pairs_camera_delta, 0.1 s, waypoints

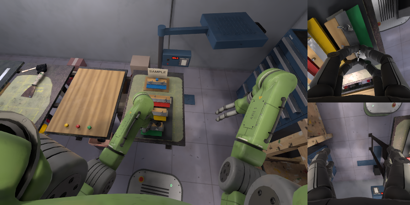R 374 73 636, 0 53 85, -99 -14 9, 126, tips 18 -74 147, 18 74 147, -18 74 147, -18 -74 147. L -45 135 778, 0 53 85, -52 73 -45, 0, tips 19 9 145, 18 -6 145, -18 -6 145, -18 4 146. Base. Camera 782, 0 -53 -85

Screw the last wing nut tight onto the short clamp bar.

R: position x=-1 y=+0 z=+0 | L: position x=+1 y=+1 z=+2 rotation rx=-0.1 ry=+9.6 rz=+15.4 thumb thumb_x=+0 thumb_y=-6 thumb_z=-2 index index_x=+3 index_y=+9 index_z=-4 middle middle_x=+0 middle_y=+9 middle_z=-5 ring ring_x=+0 ring_y=-10 ring_z=-5 | base forward=+0 left=+0 turn_left=+0.0
